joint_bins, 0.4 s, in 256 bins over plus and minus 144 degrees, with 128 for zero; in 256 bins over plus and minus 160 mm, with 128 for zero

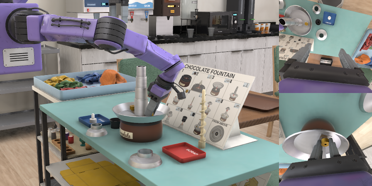R joints 90 58 65 79 -34 -87 -87, 496 -328 120, -24 35 -91, -84 -55 0, 25. L joints 144 -10 35 60 19 -102 67, 534 -11 462, 0 0 -100, 0 100 0, 94. Torso joints 823. Base. Camera -310 -1543 537, 51 83 -23, 85 -53 0

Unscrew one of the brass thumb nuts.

129 125 127 126 128 123 120 41 128 128 128 128 128 128 128 255 128 128 128 128
